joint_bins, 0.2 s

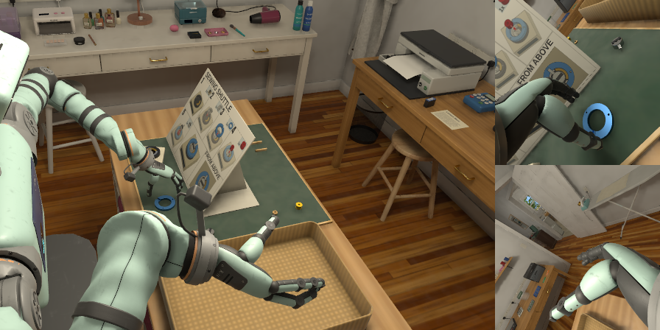R joints 4 101 39 135 -146 96 -39, 413 -353 525, 93 34 -13, 27 -88 -38, 81, tips 13 -10 103, 18 89 104, 3 90 105. L joints 19 82 -45 128 46 -59 80, 380 315 61, 0 0 -100, -100 9 0, 73, tips 12 4 104, 18 -82 106, 3 -82 106. Torso joints 330. Base. Camera 179 -686 979, 33 71 -62, 93 -36 8

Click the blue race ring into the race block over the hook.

128 128 128 128 128 128 128 255 128 128 128 128 128 128 128 128 128 127 124 127 124 124 129 127 232 128 128 128 128 128 128 128 128 128 128 128 128 128
